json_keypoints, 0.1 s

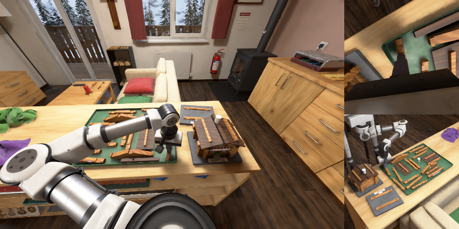R 549 7 35, -1 0 -100, 16 99 0, 0. Base. Camera 253 -1 529, 74 -1 -67, -2 -100 0
{"arm": {"points": [550.1, 7.3, 155.5, 547.4, -2.5, 35.5, 550.6, 17.3, 35.5]}, "base": [0.0, 0.0, 0.000]}

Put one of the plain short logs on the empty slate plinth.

{"arm": {"points": [554.3, 6.7, 164.9, 549.7, -16.0, 44.9, 557.1, 29.4, 44.8]}, "base": [-0.1, 0.1, 0.000]}
